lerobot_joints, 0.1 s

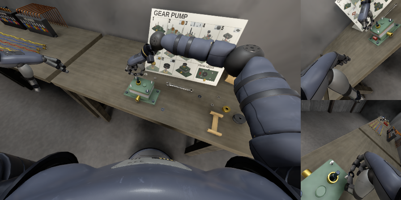R joints 87 12 -96 72 115 -50 -34, 551 99 967, -8 7 -99, 11 99 6, 6, tips 18 32 106, 18 61 108, 6 45 65, -10 43 57, -22 42 52. L joints 80 101 -66 121 105 -64 -10, 400 400 1092, 0 0 -100, -87 50 0, 96, tips 15 12 123, 21 -106 124, 4 -106 125, -13 -107 122, -28 -104 102. Torso joints 708. Base. Head 1 58. Camera 119 3 1404, 52 1 -85, 2 -100 0
{"right_j1.pos": 87.1, "right_j2.pos": 12.4, "right_j3.pos": -95.6, "right_j4.pos": 71.5, "right_j5.pos": 115.2, "right_j6.pos": -49.5, "right_j7.pos": -33.8, "right_grip.pos": 6, "right_thumb_x.pos": 17.8, "right_thumb_y.pos": 31.9, "right_thumb_z.pos": 106.4, "right_index_x.pos": 18.2, "right_index_y.pos": 61.0, "right_index_z.pos": 108.1, "right_middle_x.pos": 6.3, "right_middle_y.pos": 44.9, "right_middle_z.pos": 64.6, "right_ring_x.pos": -9.7, "right_ring_y.pos": 42.5, "right_ring_z.pos": 57.0, "right_little_x.pos": -21.8, "right_little_y.pos": 41.7, "right_little_z.pos": 52.2, "left_j1.pos": 79.8, "left_j2.pos": 101.3, "left_j3.pos": -66.0, "left_j4.pos": 120.5, "left_j5.pos": 105.2, "left_j6.pos": -64.4, "left_j7.pos": -10.1, "left_grip.pos": 100, "left_thumb_x.pos": 15.1, "left_thumb_y.pos": 12.0, "left_thumb_z.pos": 123.1, "left_index_x.pos": 21.1, "left_index_y.pos": -105.7, "left_index_z.pos": 124.2, "left_middle_x.pos": 4.0, "left_middle_y.pos": -106.2, "left_middle_z.pos": 125.3, "left_ring_x.pos": -12.5, "left_ring_y.pos": -106.9, "left_ring_z.pos": 121.5, "left_little_x.pos": -28.1, "left_little_y.pos": -104.4, "left_little_z.pos": 102.2, "t1.pos": 707.9, "forward.pos": 0.0, "left.pos": 0.0, "turn_left.pos": 0.0, "pan.pos": 1.3, "tilt.pos": 58.4}

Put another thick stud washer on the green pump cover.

{"right_j1.pos": 86.2, "right_j2.pos": 12.2, "right_j3.pos": -95.3, "right_j4.pos": 71.1, "right_j5.pos": 115.1, "right_j6.pos": -49.4, "right_j7.pos": -35.1, "right_grip.pos": 0, "right_thumb_x.pos": 17.3, "right_thumb_y.pos": 34.0, "right_thumb_z.pos": 105.1, "right_index_x.pos": 19.1, "right_index_y.pos": 55.8, "right_index_z.pos": 105.6, "right_middle_x.pos": 6.3, "right_middle_y.pos": 44.9, "right_middle_z.pos": 64.6, "right_ring_x.pos": -9.7, "right_ring_y.pos": 42.6, "right_ring_z.pos": 56.8, "right_little_x.pos": -21.4, "right_little_y.pos": 41.3, "right_little_z.pos": 52.6, "left_j1.pos": 79.9, "left_j2.pos": 101.4, "left_j3.pos": -65.9, "left_j4.pos": 120.5, "left_j5.pos": 105.4, "left_j6.pos": -64.5, "left_j7.pos": -10.2, "left_grip.pos": 100, "left_thumb_x.pos": 15.1, "left_thumb_y.pos": 12.0, "left_thumb_z.pos": 123.1, "left_index_x.pos": 21.1, "left_index_y.pos": -105.7, "left_index_z.pos": 124.2, "left_middle_x.pos": 4.0, "left_middle_y.pos": -106.2, "left_middle_z.pos": 125.3, "left_ring_x.pos": -12.5, "left_ring_y.pos": -106.9, "left_ring_z.pos": 121.5, "left_little_x.pos": -28.1, "left_little_y.pos": -104.4, "left_little_z.pos": 102.2, "t1.pos": 707.6, "forward.pos": 0.1, "left.pos": 0.0, "turn_left.pos": 0.0, "pan.pos": 1.3, "tilt.pos": 58.4}
